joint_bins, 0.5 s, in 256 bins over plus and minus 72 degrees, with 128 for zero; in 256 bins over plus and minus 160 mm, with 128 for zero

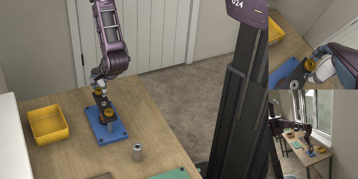R joints 74 49 -128 99 -124 81 -9, 365 -334 113, 0 0 -100, -21 -98 0, 39, tips 12 14 104, 20 66 105, 5 65 106, -9 35 50, -18 34 46. Torso joints 873. Base. Camera 929 441 939, -51 -55 -65, -73 68 0

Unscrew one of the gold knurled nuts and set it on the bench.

129 122 131 86 202 123 163 121 128 129 129 128 128 128 128 128 128 128 128 131 129 127 130 127 128 128 128
